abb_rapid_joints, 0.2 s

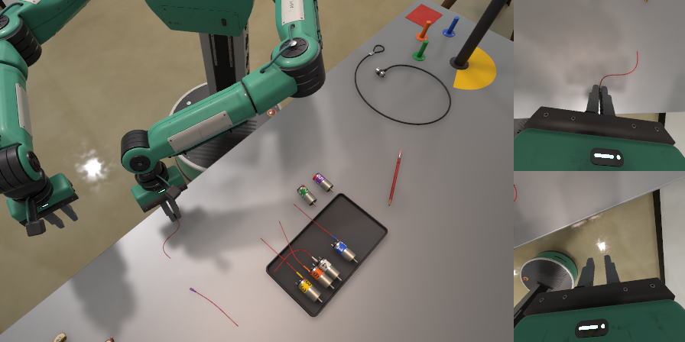R joints 91 17 -87 50 88 -91 -11, 791 -163 82, 3 1 -100, 69 -73 1, 20. L joints 95 11 -107 73 -99 81 -74, 719 53 15, 23 22 -95, 68 -73 0, 4. Torso joints 509. Camera 1028 307 814, -50 -8 -86, -15 99 0
T_ROB_R: MoveAbsJ [90.8,16.9,-86.9,49.6,87.9,-91.3,-10.8], vmax, fine, tool0;
T_ROB_R: g_MoveTo 20.2;
T_ROB_L: MoveAbsJ [95.2,11.1,-107.0,72.6,-98.7,81.0,-73.8], vmax, fine, tool0;
T_ROB_L: g_MoveTo 4.2;
Set_torso [508.8];

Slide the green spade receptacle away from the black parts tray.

T_ROB_L: MoveAbsJ [95.1,11.1,-107.1,72.6,-98.8,80.9,-73.8], vmax, fine, tool0;
T_ROB_L: g_MoveTo 15.2;
